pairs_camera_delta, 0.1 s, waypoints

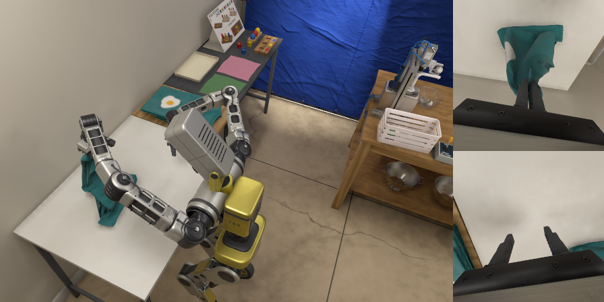R -254 -11 1705, -5 68 73, -24 70 -67, 62. L -559 19 1418, -22 60 77, -47 63 -62, 5. Base. Camera 1385, 4 -68 -73

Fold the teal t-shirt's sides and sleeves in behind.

R: position x=-9 y=+13 z=-11 rotation rx=+0.6 ry=-5.7 rz=-5.8 | L: position x=+0 y=+0 z=+0 rotation rx=+0.1 ry=+0.0 rz=+0.1 grip=-5 | base forward=+0 left=+0 turn_left=+0.0
